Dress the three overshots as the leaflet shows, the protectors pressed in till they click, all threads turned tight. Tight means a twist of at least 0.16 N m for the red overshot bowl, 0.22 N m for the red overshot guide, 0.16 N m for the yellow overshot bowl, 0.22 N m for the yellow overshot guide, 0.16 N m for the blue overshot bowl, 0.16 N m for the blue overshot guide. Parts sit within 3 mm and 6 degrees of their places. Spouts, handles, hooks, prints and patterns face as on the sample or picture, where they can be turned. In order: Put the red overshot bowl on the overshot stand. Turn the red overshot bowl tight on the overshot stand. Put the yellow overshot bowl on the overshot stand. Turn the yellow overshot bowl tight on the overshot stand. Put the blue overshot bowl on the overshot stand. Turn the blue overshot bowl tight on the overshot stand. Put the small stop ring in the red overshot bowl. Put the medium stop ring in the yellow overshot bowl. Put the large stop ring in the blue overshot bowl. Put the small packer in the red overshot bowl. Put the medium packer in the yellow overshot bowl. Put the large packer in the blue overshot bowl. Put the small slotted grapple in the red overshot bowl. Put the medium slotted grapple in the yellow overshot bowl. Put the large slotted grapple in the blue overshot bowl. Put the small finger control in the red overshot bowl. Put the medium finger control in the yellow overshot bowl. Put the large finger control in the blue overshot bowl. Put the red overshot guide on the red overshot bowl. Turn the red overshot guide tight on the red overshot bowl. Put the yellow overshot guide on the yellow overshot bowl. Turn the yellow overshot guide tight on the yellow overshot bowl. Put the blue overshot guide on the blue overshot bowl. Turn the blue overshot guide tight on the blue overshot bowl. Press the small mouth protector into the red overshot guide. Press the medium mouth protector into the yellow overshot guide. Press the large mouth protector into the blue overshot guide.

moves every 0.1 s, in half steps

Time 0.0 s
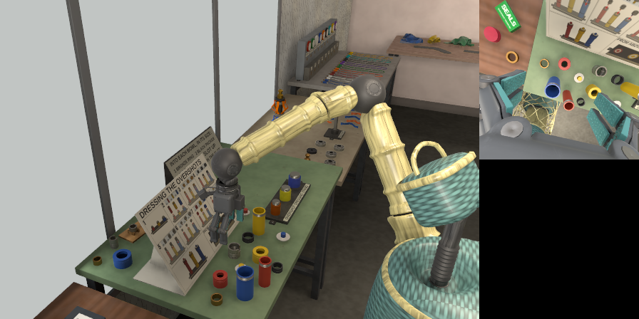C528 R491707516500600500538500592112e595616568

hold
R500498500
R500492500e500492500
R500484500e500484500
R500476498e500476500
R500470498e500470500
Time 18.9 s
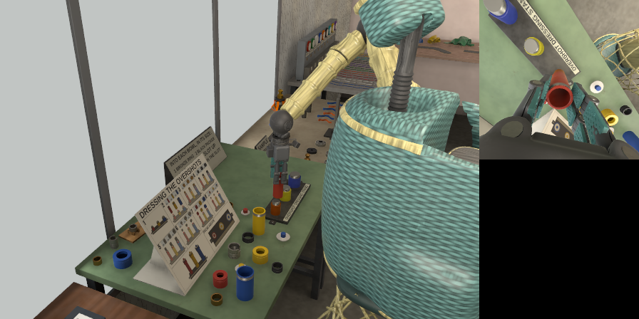C528 R537720620500600500516500401039e622588665

hold
R500498498
hold
hold
R495506497500490500500
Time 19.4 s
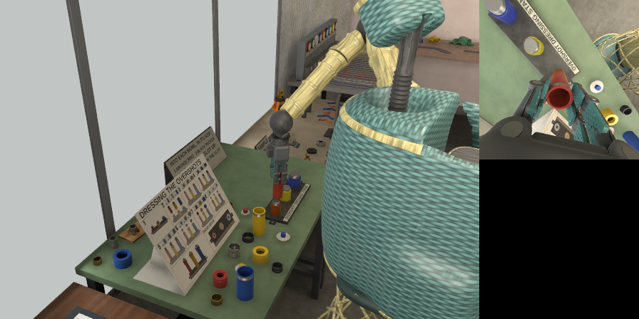C528 R537720620500600500516500401039e621588665

R491514494500480500500
R493518495502482500500
R495518497502488500500e487512505
R500516498e493514505
R502512500e494510503
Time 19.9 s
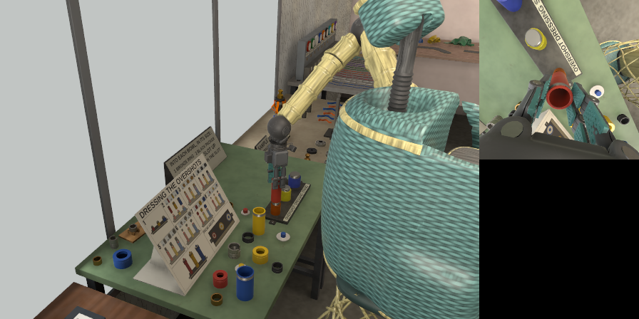C528 R536725619500600500529500404039e616591665

R500504500e496502501
hold
hold
hold
R497500496500544500500
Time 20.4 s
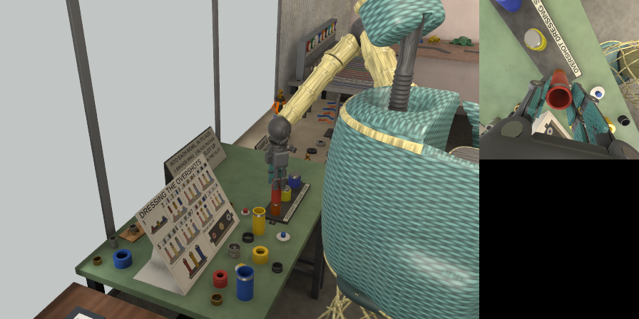C528 R536726619500600500529500404038e616591666

R498500498500588502500e507510503
R500500498500604502500
R500500498500606502500e509514504
R500500498500606502500
R500500498500606502500e509516504
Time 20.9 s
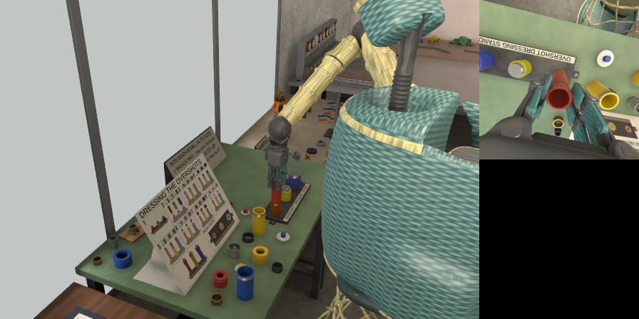C528 R536726619500600501443501418038e618593666

R500500498498606502500
R498500498498606502500e513516506
R498500498500606502500
R498500498500604502500e511516506
R498500498500604502500
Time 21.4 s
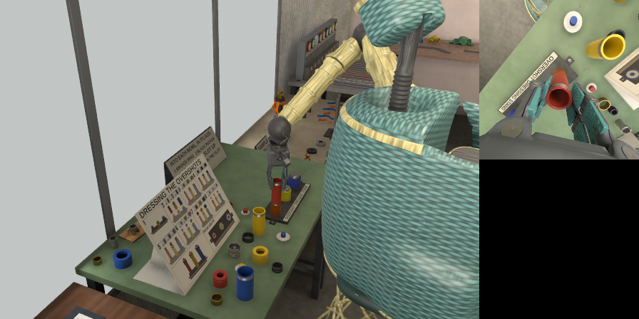C528 R536726619501600501400501502038e620596668

R500500498498606502500e515518505
R500500498501606504500
R500500498501606504500e513516504
R498500498500606502500
R498500498500604502500e509518504
